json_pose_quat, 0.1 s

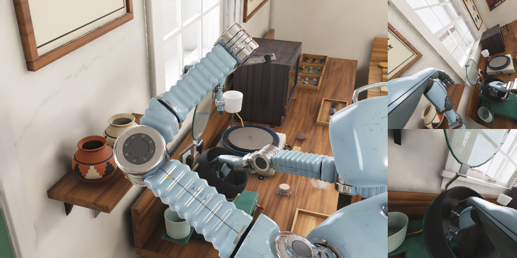R 747 -49 185, -2 35 -94, 99 10 1, 45, tips 16 59 127, 25 120 128, 7 120 127, -11 120 122, -28 124 106. L 532 91 629, 0 0 -100, -100 0 0, 108, tips 16 -23 126, 25 -155 127, 6 -155 127, -11 -156 122, -28 -156 103. Camera -360 528 1091, 80 -36 -49, -41 -91 -1
{"right": {"position": [0.747, -0.049, 0.185], "rotation": [0.129, -0.658, -0.731, -0.125], "gripper": 0.045, "thumb": [0.016, 0.059, 0.127], "index": [0.025, 0.120, 0.128], "middle": [0.007, 0.120, 0.127], "ring": [-0.011, 0.120, 0.122], "little": [-0.028, 0.124, 0.106]}, "left": {"position": [0.532, 0.091, 0.629], "rotation": [0.001, 0.707, -0.707, 0.000], "gripper": 0.108, "thumb": [0.016, -0.023, 0.126], "index": [0.025, -0.155, 0.127], "middle": [0.006, -0.155, 0.127], "ring": [-0.011, -0.156, 0.122], "little": [-0.028, -0.156, 0.103]}}

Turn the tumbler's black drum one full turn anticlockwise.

{"right": {"position": [0.736, -0.062, 0.213], "rotation": [0.131, -0.657, -0.731, -0.125], "index": [0.025, 0.121, 0.127], "middle": [0.007, 0.121, 0.127]}, "left": {"position": [0.532, 0.091, 0.630], "rotation": [0.000, 0.707, -0.707, 0.000]}}
